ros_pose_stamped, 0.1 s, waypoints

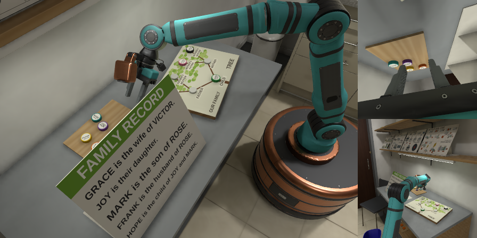R 945 66 97, 40 51 -76, -78 62 0, 45. Base. Camera 782 695 763, 0 -61 -79, -100 3 -2
pose: {position: {x: 0.9446, y: 0.0657, z: 0.0966}, orientation: {x: -0.408, y: 0.845, z: 0.149, w: 0.311}}
gripper: {position: 0.0446}
base: {forward: 0.0000, left: 0.0000, turn_left: 0.000}

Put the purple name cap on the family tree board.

pose: {position: {x: 1.0279, y: 0.1052, z: 0.0847}, orientation: {x: -0.469, y: 0.813, z: 0.173, w: 0.299}}
base: {forward: 0.0000, left: -0.0009, turn_left: 0.000}
